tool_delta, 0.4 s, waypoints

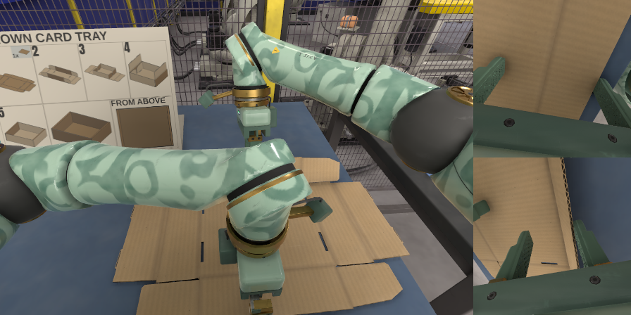R 33 317 359, 5 95 -30, -10 30 95, 51. L 23 369 159, 0 100 2, 9 3 -100, 110. Base. Head -3 40. Camera 383, 0 64 77, 100 0 0

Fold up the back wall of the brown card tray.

R501474507506501500499 L500497501502500500499 B500500500
